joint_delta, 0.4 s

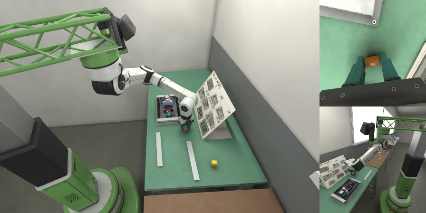R joints -54 66 114 99 -61 -73 36, 702 -25 26, -1 0 -100, 100 -2 -1, 36. Torso joints 532. Base. Camera 336 -599 877, 24 69 -68, 91 -40 -9

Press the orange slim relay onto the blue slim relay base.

R501499500498500500501464
